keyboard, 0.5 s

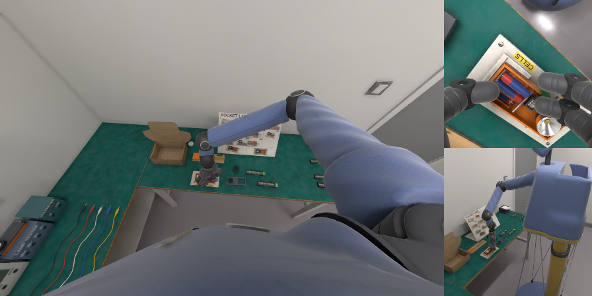R -78 894 372, -1 100 -1, -85 -1 -53, 40, tips 0 -32 160, 15 30 160, -15 30 160. Base. Head -5 55. Camera 935, 0 82 57, 100 0 0

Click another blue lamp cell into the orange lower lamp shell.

> d1 f2 s3 e26 x1
